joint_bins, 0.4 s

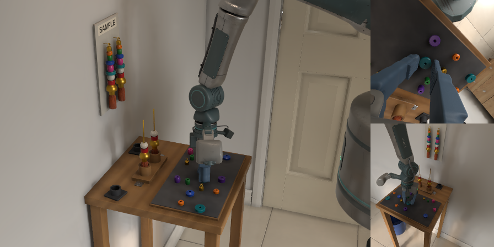R joints -13 64 100 23 19 -43, 523 144 832, -7 12 -99, -54 83 14, 30. Torso joints 364. Base. Camera -44 1178 1609, 47 -76 -45, -85 -53 1

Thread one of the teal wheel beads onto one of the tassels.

128 133 125 130 126 126 86 128 128 128 128
